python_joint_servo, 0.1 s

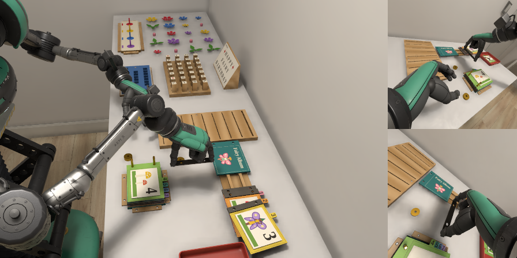R joints 61 40 -54 103 37 -78 47, 584 -136 82, 1 1 -100, 100 6 1, 59, tips 15 -4 125, 15 96 125, 6 45 63, -10 43 56, -22 42 51. L joints 16 50 -27 124 66 -39 47, 438 48 80, -12 -81 -57, -99 14 1, 33, tips 15 -23 124, 24 -71 126, 7 -71 125, -10 -41 66, -22 -39 60. Torso joints 223. Base. Camera 502 -804 719, 10 78 -62, 99 -11 2
right.servo_j([1.064, 0.694, -0.945, 1.791, 0.643, -1.356, 0.818])
right.gripper.move(0.059)
right.move_thumb(0.015, -0.004, 0.125)
right.move_index(0.015, 0.096, 0.125)
right.move_middle(0.006, 0.045, 0.063)
right.move_ring(-0.010, 0.043, 0.056)
right.move_little(-0.022, 0.042, 0.051)
left.servo_j([0.277, 0.871, -0.476, 2.164, 1.155, -0.675, 0.828])
left.gripper.move(0.033)
left.move_thumb(0.015, -0.023, 0.124)
left.move_index(0.024, -0.071, 0.126)
left.move_middle(0.007, -0.071, 0.125)
left.move_ring(-0.010, -0.041, 0.066)
left.move_little(-0.022, -0.039, 0.060)
torso.move(0.223)
base.move(0.000, 0.000, 0.000)

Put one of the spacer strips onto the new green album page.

right.servo_j([1.000, 0.758, -0.945, 1.977, 0.629, -1.427, 0.915])
right.gripper.move(0.044)
right.move_thumb(0.017, 0.039, 0.123)
right.move_index(0.018, 0.054, 0.122)
right.move_middle(0.006, 0.045, 0.062)
right.move_ring(-0.010, 0.044, 0.055)
right.move_little(-0.021, 0.041, 0.052)
left.servo_j([0.276, 0.871, -0.477, 2.162, 1.154, -0.674, 0.827])
left.gripper.move(0.034)
left.move_thumb(0.015, -0.022, 0.125)
left.move_middle(0.007, -0.072, 0.125)
left.move_ring(-0.010, -0.040, 0.065)
left.move_little(-0.021, -0.039, 0.060)
torso.move(0.224)
